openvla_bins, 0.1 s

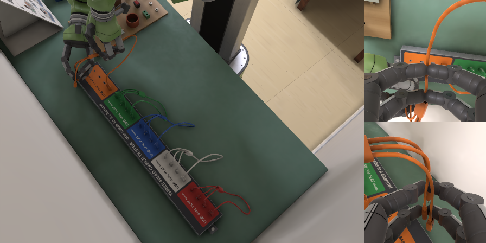R -319 -140 991, -5 100 -2, -96 -5 -28, 0, tips 18 -4 146, 18 7 146, -18 8 147, -18 -10 147. L -228 -207 964, -17 45 88, 72 67 -21, 0, tips 18 8 132, 18 -5 132, -18 -6 132, -18 7 132. Base. Camera 980, 6 -36 -93

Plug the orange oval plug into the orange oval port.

128 128 128 128 128 128 0 128 128 128 128 128 128 128 128 128 128 128 128 128 128 128 128 128 128 0 128 128 128 128 128 128 128 128 128 128 128 128 128 128 128
